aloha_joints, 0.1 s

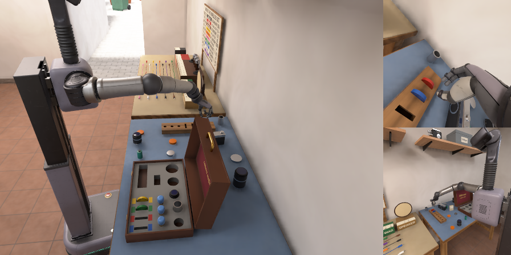R joints 98 15 55 60 76 50 -105, 673 -83 101, -2 0 -100, 96 -29 -2, 19, tips 12 24 104, 20 56 105, 5 55 106, -8 34 55. Torso joints 834. Base. Camera 153 -1141 803, 32 77 -56, 93 -36 4
[1.702, 0.266, 0.961, 1.044, 1.330, 0.877, -1.839, 0.24, 0.012, 0.024, 0.104, 0.020, 0.056, 0.105, 0.005, 0.055, 0.106, -0.008, 0.034, 0.055, 0.834, 0.000, 0.000, 0.000]

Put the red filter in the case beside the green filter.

[1.644, 0.206, 0.980, 0.903, 1.353, 0.823, -1.934, 0.24, 0.012, 0.023, 0.104, 0.019, 0.055, 0.105, 0.005, 0.055, 0.106, -0.008, 0.034, 0.055, 0.834, 0.000, 0.000, 0.001]
